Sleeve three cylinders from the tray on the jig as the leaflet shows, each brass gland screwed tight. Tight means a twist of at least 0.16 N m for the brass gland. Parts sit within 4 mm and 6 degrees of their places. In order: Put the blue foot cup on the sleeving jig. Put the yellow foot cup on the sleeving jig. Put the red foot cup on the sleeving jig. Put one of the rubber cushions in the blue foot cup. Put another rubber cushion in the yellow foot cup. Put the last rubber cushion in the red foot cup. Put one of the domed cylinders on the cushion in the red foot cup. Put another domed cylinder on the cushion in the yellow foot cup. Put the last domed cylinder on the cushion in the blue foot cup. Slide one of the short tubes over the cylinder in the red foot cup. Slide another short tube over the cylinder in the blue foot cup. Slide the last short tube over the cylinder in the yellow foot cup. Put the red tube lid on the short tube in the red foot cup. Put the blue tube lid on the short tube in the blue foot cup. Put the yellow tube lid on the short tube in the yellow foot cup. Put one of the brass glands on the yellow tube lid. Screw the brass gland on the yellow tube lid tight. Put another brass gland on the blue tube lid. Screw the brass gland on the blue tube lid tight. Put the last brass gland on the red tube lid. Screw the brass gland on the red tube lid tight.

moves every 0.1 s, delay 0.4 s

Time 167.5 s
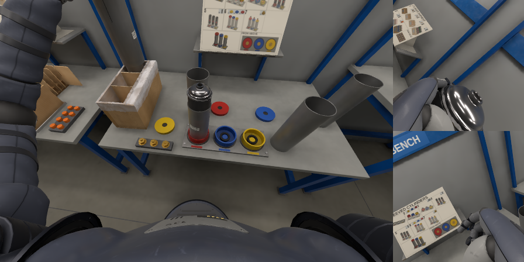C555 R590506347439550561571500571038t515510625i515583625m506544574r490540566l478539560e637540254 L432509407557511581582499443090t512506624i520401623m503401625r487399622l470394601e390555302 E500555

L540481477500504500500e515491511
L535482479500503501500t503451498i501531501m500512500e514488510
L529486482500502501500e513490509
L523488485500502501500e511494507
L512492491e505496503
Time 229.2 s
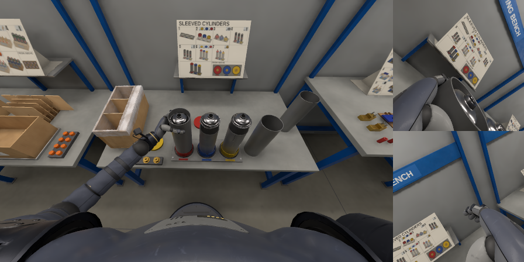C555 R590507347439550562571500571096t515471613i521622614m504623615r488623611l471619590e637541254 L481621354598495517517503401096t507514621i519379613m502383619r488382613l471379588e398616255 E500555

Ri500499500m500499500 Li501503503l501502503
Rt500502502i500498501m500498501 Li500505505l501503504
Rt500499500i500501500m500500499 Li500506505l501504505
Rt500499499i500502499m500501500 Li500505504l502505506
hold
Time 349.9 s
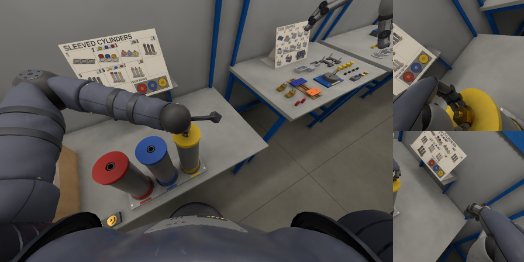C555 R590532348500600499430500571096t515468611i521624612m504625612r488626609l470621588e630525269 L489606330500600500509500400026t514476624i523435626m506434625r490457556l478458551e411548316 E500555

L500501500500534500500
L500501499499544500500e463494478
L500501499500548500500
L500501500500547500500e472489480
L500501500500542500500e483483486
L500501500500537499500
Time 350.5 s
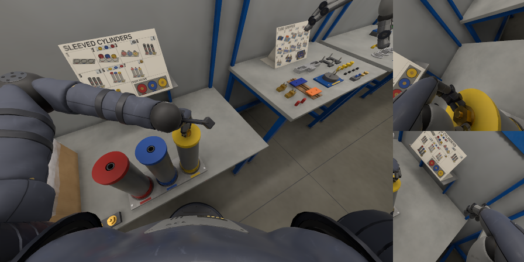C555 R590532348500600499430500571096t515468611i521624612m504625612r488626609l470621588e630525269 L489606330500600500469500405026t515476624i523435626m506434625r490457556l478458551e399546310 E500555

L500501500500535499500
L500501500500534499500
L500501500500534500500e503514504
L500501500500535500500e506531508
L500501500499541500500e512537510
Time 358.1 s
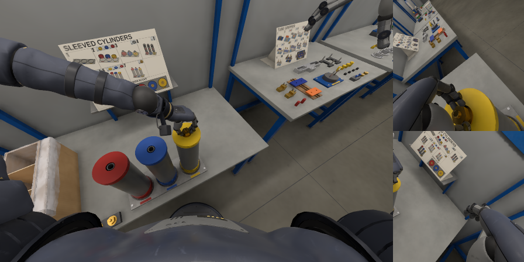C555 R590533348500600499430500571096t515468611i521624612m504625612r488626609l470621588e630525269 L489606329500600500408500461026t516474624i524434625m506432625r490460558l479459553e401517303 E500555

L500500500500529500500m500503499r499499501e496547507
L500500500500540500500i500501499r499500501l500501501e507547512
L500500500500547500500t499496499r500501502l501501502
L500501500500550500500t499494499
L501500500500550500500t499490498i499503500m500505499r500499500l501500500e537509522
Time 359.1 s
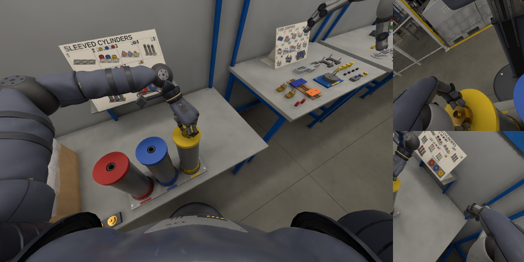C555 R590533348500600499430501571096t515468611i521624612m504625612r488626609l470621588e630525269 L489606329501600500439500579028t515475624i524433625m506431626r490458559l479460554e411549316 E500555

L500500500501551501500t499487497m499508497e534492506
L501500500501551501500t499489497i499503499m499506497e533482504
L501500500501550501500t499492498i499502499m500505498e529478502
L500500500502550501500t499494499i500501500m500503499r500501501l500501501
L500499500502544501500m500504499r500501502e515482499
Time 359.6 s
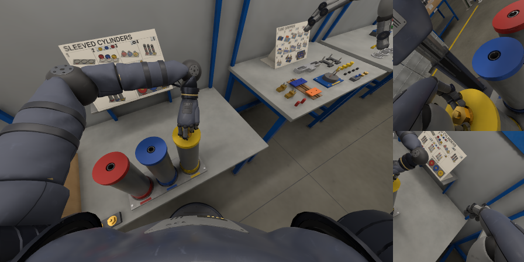C555 R590533348500600499430501571096t515468611i521624612m504625612r488626609l470621588e630525269 L489607329501600499520501598027t515475624i524434625m507432626r490457557l478458551e428548321 E500555

L500499500501534501500t498489497i500504499m500506498e513478498
L499500500501521501500r499500500
Lt498491498i499503500m500505499r499499499l501499500
L499500500501502501500i499502500
Lt498491498
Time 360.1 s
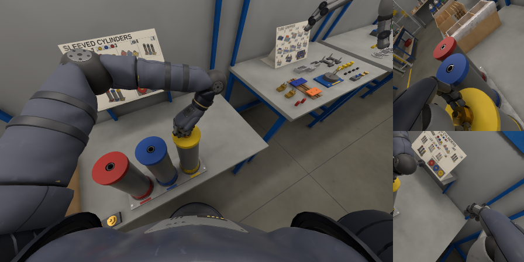C555 R590533348500600499430501571096t515468611i521624612m504625612r488626609l470621588e630525269 L489606329501600499592500538028t516475625i524433625m506432625r490458557l478459552e441536321 E500555

Lt498493498
L500500499t499497499i500501499m500502499
Lt500501500i500499500m500499500
L500499499500494500500t500501500i500498500m500498500
L500499499500486499500t500502500i500497500m500497500
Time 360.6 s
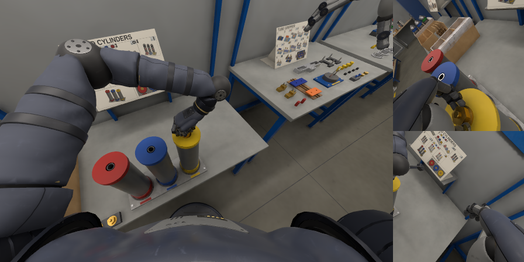C555 R590533348500600499430501571096t515468611i521624612m504625612r488626609l470621588e630525269 L489607329500600500597500526028t516476624i524434625m506432626r490457557l479458552e442535321 E500555

L500500499500476499500t500503500i500496500m500496500e496502500
L500500499500466500500t499506500i500492500m500494500r500501502l500501502
L500500500500459500500i500494500m500496500r500502504l500502504
L499500500500455500500t499502500r500502506l500501504e483507500
L499500501500453500500l501501504
L499500500500452500500r500499503l500500503e473503497
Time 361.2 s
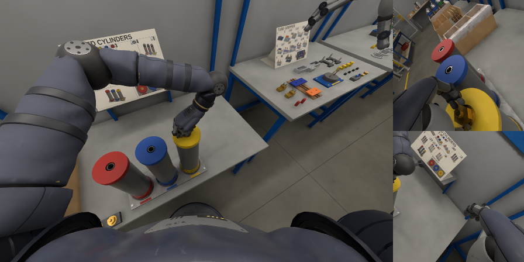C555 R590532348500600499430500571096t515468611i521624612m504625612r488626609l470621588e630525269 L489606329500600500581500558037t516480624i524428625m506427626r490457557l478458552e440537322 E500555

L499500499500452499500r500500502
L500499500501452499500r500501503l500500502e463500492
L500500500500452500500
L499500500500452500500e459497486
L499500499501452499500l501501501e459492483
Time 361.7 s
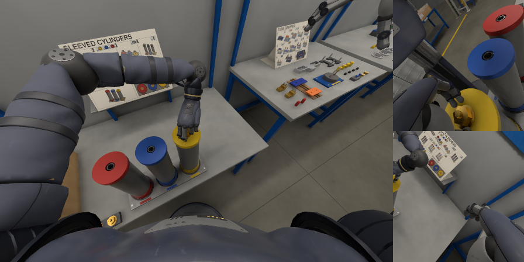C555 R590533348500600499430500571096t515468611i521624612m504625612r488626609l470621588e630525269 L489606329500600500504500600042t515482624i524424625m506425626r490459564l478460558e427540320 E500555

L500499499501452499500
L500499499500452499500e467485480
L500500500501452499500
L500500500501455500500e483469482
L501499499501460499500e499458486
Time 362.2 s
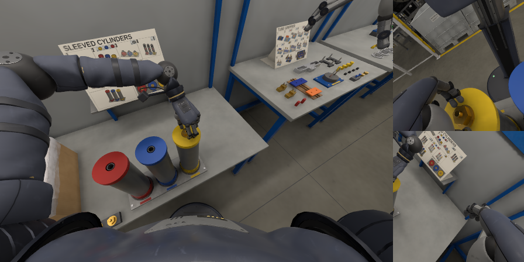C555 R590533348500600499430501571096t515468611i521624612m504625612r488626609l470621588e630525269 L489607329499600500422499563042t515482624i524424625m506425626r490460566l479461560e406537313 E500555

L501499499501466499500
L500500499500473500500e520456492
L500499499500482500500e521468495
L500499500500492500500
hold
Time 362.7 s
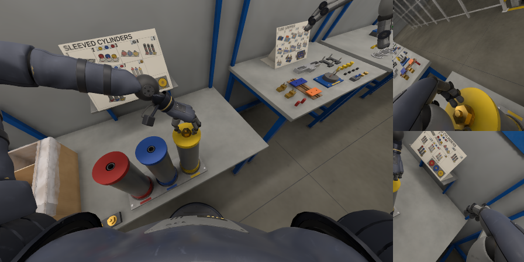C555 R590532348500600499430501571096t515468611i521624612m504625612r488626609l470621588e630525269 L490606329500600500401500487042t515482624i524424625m506425626r490460566l479461560e402518304 E500555

L499501500
hold
hold
hold
hold
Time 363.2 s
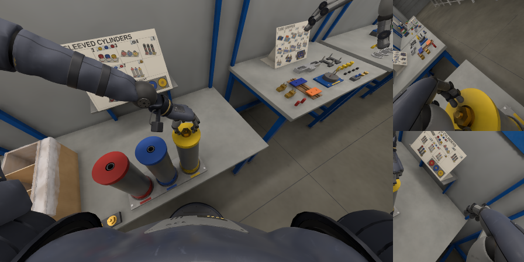C555 R590532348500600499430501571096t515468611i521624612m504625612r488626609l470621588e630525269 L489606329500600500404500471042t515482624i524424625m506425626r490460566l479461560e407509303 E500555

hold
L500500500
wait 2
L502500499500512500500t500497500i500503500m500504500
L501500499500524500500t500495500i500505500m500506500e461566507
L497500500500529500500e471568506
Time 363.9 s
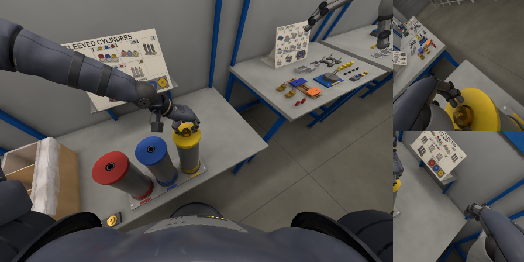C555 R590532348500600499430501571096t515468611i521624612m504625612r488626609l470621588e630525269 L490606329500600500404500471042t515482624i524424625m506425626r490460566l479461560e407509303 E500555

L497500501500534500500t500501500i500505500m500505500
L500500500499538500500t500499500i500501500m500501500
L502500499500534499500t500491498i499504499m500505498r500500498l500500499
L502500499500529500500t501482496i499507498m500508497r500500497l501500497
L500500499500535501500t501478494i499510498m500510496e524509515
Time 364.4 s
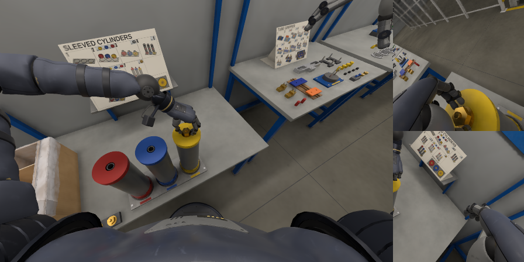C555 R590532348500600499430501571096t515468611i521624612m504625612r488626609l470621588e630525269 L490606329499600500401499514033t515478624i524430625m506431626r490460566l479461560e397535306 E500555

L499500500500543500500i499508498m500510496r500500497l501499497
L500500500500547500500i499508498m500511496r500500497l501500497e538506518
L501500500500548501500
L501500500500548501500r500500497l500500498e541499514
L500500499501548501500l500500498e540491511
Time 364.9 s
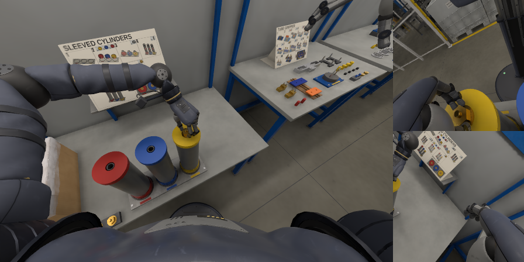C555 R590532348500600499430500571096t515468611i521624612m504625612r488626609l470621588e630525269 L489606328500600500427500569027t516474624i524433625m506432625r490460563l479461557e404543312 E500555

L499500499501548501500
L499500500501548501500r500499498l500499498e535493506
L500500500501548500500
L500500500501548501500e525491502
L500500500501548501500t498480494r500499499l500499499
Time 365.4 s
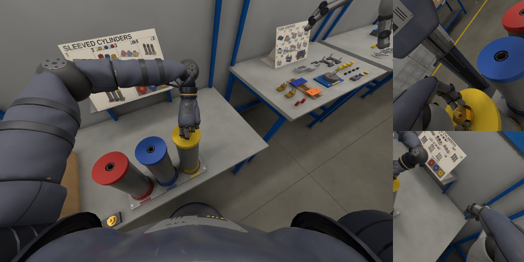C555 R590533348500600499430501571096t515468611i521624612m504625612r488626609l470621588e630525269 L489606328500600500519500598026t517475624i523433625m506433625r490460559l479461553e428544321 E500555

L500500500501547501500e516483499
L500499500501538501500e513478498
L500499500501528500500r500499499l500499499
L499500500501515500500
Lt498481495r500499499
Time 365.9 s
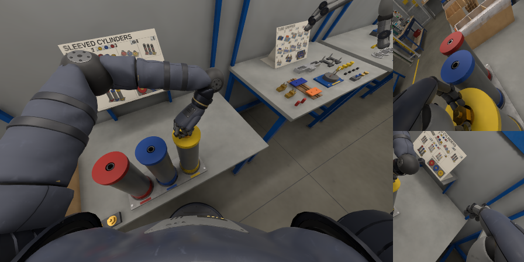C555 R590532348500600499430501571096t515468611i521624612m504625612r488626609l470621588e630525269 L489607328500600499589500545026t517474624i524433625m506433625r490459557l478459551e440538322 E500555

L499499500501501500500t498485496i499506499m500509497r499499499
Lt497488497i500504499m500507498
Lt498491498i500503499m500505498r500499500
Lt500497499i500501499m500502499r501500500
L500500499500498500500t501500500i500499500m500499500
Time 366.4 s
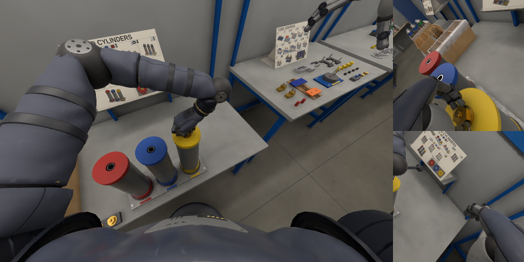C555 R590533348500600499430501571096t515468611i521624612m504625612r488626609l470621588e630525269 L489607329500600500598500521026t516475624i524433625m506433625r490458556l478458550e442536321 E500555

L500500499500491500500t500502500i500498500m500498500e502500500
L500500500500482500500t500503500i499497500m500497500
L500500500500472500500t500504500i499496500m500496500
L500500500500463500500t499504500i500494500m500495500r500502504l501502503e491506500
L499500500500457500500i500496501m500496500r499501504l501502505
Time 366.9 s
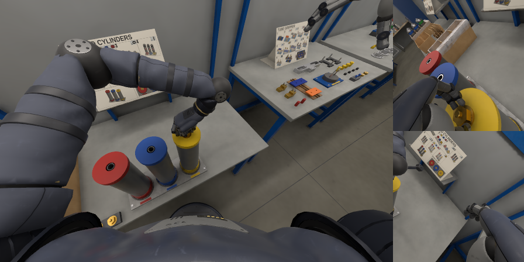C555 R590533348500600499430500571096t515468611i521624612m504625612r488626609l470621588e630525269 L489607329500600500597500524030t516476624i524432625m506431625r491457556l478458550e442535321 E500555

L499500500500453500500i500497501r499500505l500501504e480506499
L499500500500452499500r499501505l500501505
L500500500500452499500r500501505l500501504e472503497
L500500499500452500500r500502503l501501504
L500499499500452500500r500500502e464499492
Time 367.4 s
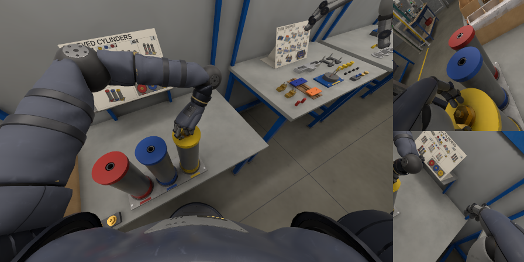C555 R590532348500600499430500571096t515468611i521624612m504625612r488626609l470621588e629525269 L489606328499600500554500584041t516481624i524425625m506425625r490459560l479460554e436538321 E500555

L500500500500452499500
L499500500501452499500e459497486
L499500499501453499500r500500501
L500499499500453499500e463488481
L500500500500452499500
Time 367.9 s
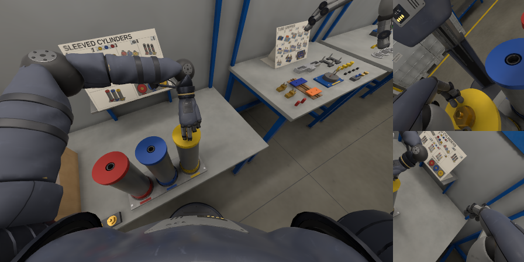C555 R590532348500600499430500571096t515468611i521624612m504625612r488626609l470621588e630525269 L489606328499600500474500597042t515482624i523425626m506425625r490460565l479461559e423539319 E500555

L500500500501452500500e474477480
L500499499501455500500
L500499499501460499500e500457486
L500500499501468499500e509458490
L501499499500477500500e513468494
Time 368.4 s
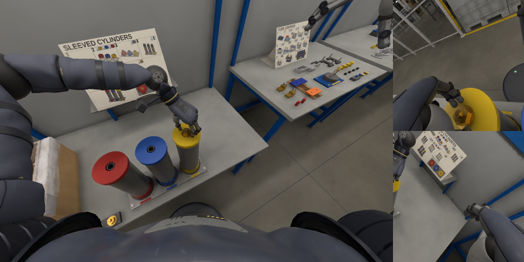C555 R590532348500600499430501571096t515468611i521624612m504625612r488626609l470621588e630525269 L489607329499600499407500537042t515482624i523425626m506425625r490460566l479461559e403535310 E500555

L501499499500488500500
L500500500500496500500
hold
hold
hold
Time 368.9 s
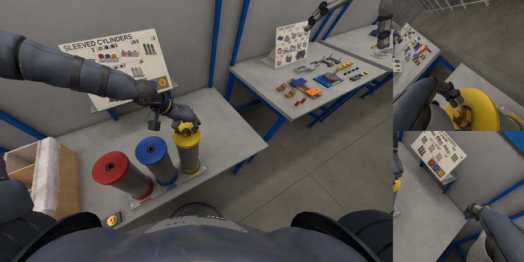C555 R590532348500600499430500571096t515468611i521624612m504625612r488626609l470621588e629525269 L489606329500600500403500477042t515482624i523425626m506425625r490460566l479461559e403514303 E500555

hold
L501500500500514500500t500495500i500506500m500505500e481539505
L501500500500528500500e472565508
L497501502500533500500i500506500m500505500
L498500501500538500500t499500500i500501500m500500499
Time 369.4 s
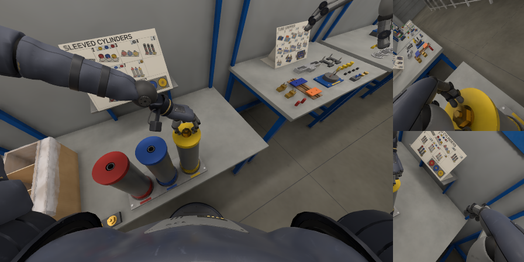C555 R590532348500600499430501571096t515468611i521624612m504625612r488626609l470621588e630525269 L490606329500600500403500476042t515482624i523425626m506425625r490460566l479461559e404513303 E500555

L501500499500541500500t500493499i500504499m500503499r500500499l500500499
L502500499500542500500t501486497i499508498m500507498r500500497l500500497
L501500500499539500500t502479494i499511497m500510497e526511516
L500500500499531500500r500500497
L499500500500528500500i499510497m500509497r500500497l501499498
